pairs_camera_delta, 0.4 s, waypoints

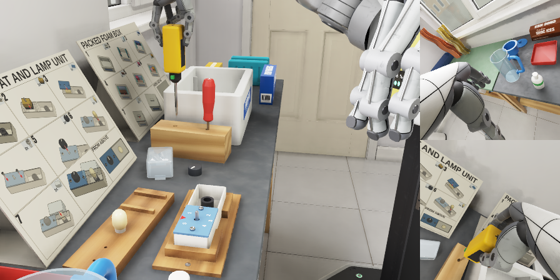R -85 -233 994, 1 93 37, -95 -11 30, 36, tips 14 23 134, 25 75 135, 7 75 135, -11 47 60. L 168 -32 350, 0 93 38, 82 -21 52, 104, tips 9 10 133, 25 -112 135, 6 -113 135, -11 -113 131. Base. Camera 443, 0 -93 -38

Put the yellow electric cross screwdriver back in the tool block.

R: position x=-1 y=+8 z=+9 rotation rx=+0.4 ry=+0.4 rz=+0.2 grip=-15 thumb thumb_x=+4 thumb_y=+32 thumb_z=-10 index index_x=-2 index_y=-16 index_z=-4 middle middle_x=-1 middle_y=-15 middle_z=-5 ring ring_x=+0 ring_y=-1 ring_z=+0 | L: position x=+0 y=+1 z=-1 | base forward=+0 left=+0 turn_left=+0.0
